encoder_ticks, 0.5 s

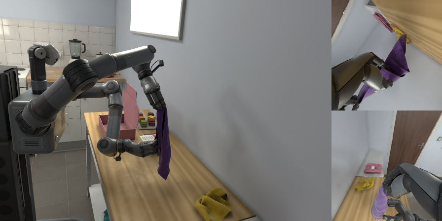R joints 132 54 -102 78 -94 111 -39, 589 -170 1173, 48 -9 -87, -14 -99 3, 0, tips 17 45 121, 24 56 125, 6 55 124, -13 49 121. L joints 103 14 -115 98 -4 -90 38, 571 -158 972, 91 36 20, -36 93 1, 16, tips 17 -30 124, 25 -63 125, 6 -63 125, -14 -64 121. Torso joints 537. Base. Camera 395 -1136 1478, 20 93 -32, 98 -19 9
3549,2661,885,2937,982,3315,1608,0,17,45,121,24,56,125,6,55,124,-13,49,121,3225,2208,736,3163,2001,1030,2477,16,17,-30,124,25,-63,125,6,-63,125,-14,-64,121,537,0,0,2048

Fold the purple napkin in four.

3548,2661,885,2937,982,3316,1609,0,21,68,109,22,37,117,6,47,120,-13,50,121,3219,2186,743,3157,2006,1015,2470,16,17,-30,124,25,-63,125,6,-63,125,-14,-64,121,537,0,0,2048
